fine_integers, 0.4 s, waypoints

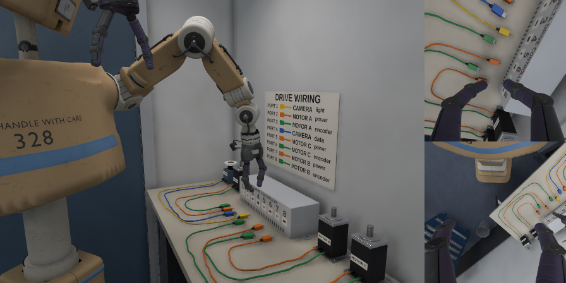R 266 40 1380, 5 0 -100, 0 100 0, 126, tips 0 -74 146, 0 74 147. L 393 454 1010, 6 14 -99, 29 95 15, 25, tips 0 21 146, 0 -20 147. Base. Camera 701 -428 1329, -46 87 -18, 89 46 -2
26623,3992,138027,1,30874,-20,12610,0,-7439,14612,0,7363,14674,39328,45394,100964,4532,30639,2210,2463,0,2088,14575,0,-2036,14662,0,0,0

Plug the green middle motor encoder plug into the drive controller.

26556,4044,138001,5,30876,60,12610,0,-7436,14613,0,7360,14675,38429,43154,96030,-5514,29687,1921,2490,0,2078,14567,0,-2061,14670,1,-5,0
